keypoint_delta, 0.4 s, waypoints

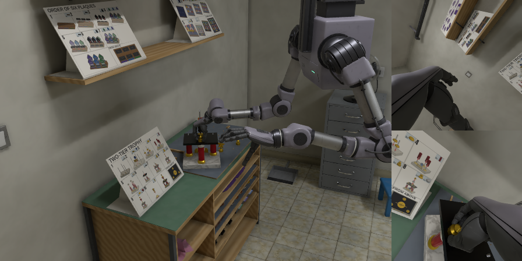R -7 794 1803, 1 100 0, -78 1 62, 22, tips 16 27 125, 22 65 126, 5 64 125, -11 40 66, -27 38 59. L 108 548 1129, -75 65 -6, 65 73 -18, 96, tips 15 12 123, 26 -105 124, 5 -106 125, -16 -106 122, -40 -102 103. Base. Camera 975, -2 38 92, 100 4 0

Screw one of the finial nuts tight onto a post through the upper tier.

R500501502466500500528500495t502531488i499485494m500485494r500500495l500500497 L500500500499500499499499499 B500500500
